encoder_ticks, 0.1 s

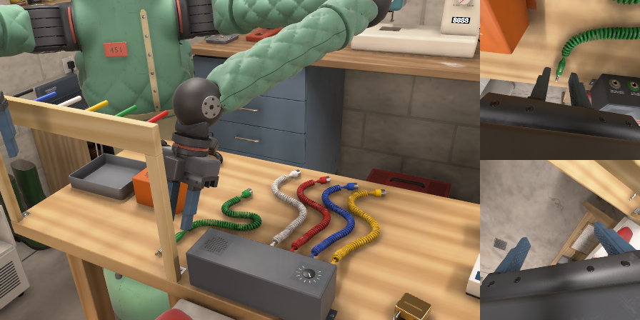R joints 105 43 -92 91 -79 98 -131, 843 -238 226, 0 0 -100, 0 100 0, 110. L joints 101 37 -107 102 -91 55 -163, 834 48 42, 26 -31 -92, 76 65 0, 32. Torso joints 589. Camera 1495 35 502, -86 17 -47, 22 97 -5
3246,2536,997,3084,1149,3158,554,110,3198,2464,836,3214,1014,2678,198,32,589

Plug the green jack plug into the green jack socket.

3247,2537,997,3085,1149,3158,554,110,3181,2452,831,3201,997,2666,203,32,589
